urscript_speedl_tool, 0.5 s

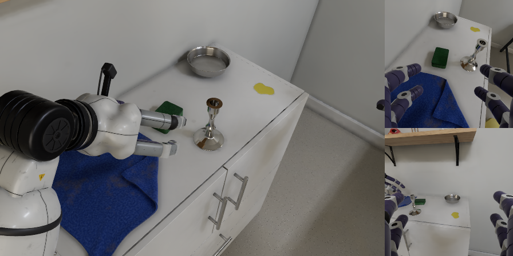R 546 476 681, -85 7 52, 52 0 85, 202, tips 29 -117 235, 29 116 235, -29 116 235, -29 -116 235. L -71 584 556, 38 65 65, 91 -14 -40, 135, tips 29 84 234, 29 -77 234, -29 -77 234, -29 77 234. Camera 728, 5 72 69, 100 -7 0

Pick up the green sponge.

speedl(in_tool([0.000, 0.000, 0.000, 0.00, 0.00, 0.00]), a=5) # right
rq_move(0) # right
set_thumb([0.000, 0.000, 0.000]) # right
set_index([0.000, 0.000, 0.000]) # right
set_middle([0.000, 0.000, 0.000]) # right
set_ring([0.000, 0.000, 0.000]) # right
speedl(in_tool([0.100, -0.038, 0.178, 0.25, -0.57, -0.03]), a=5) # left
rq_move(119) # left
set_thumb([0.000, -0.032, 0.000]) # left
set_index([0.000, 0.018, 0.000]) # left
set_middle([0.000, 0.018, 0.000]) # left
set_ring([0.000, -0.020, 0.000]) # left
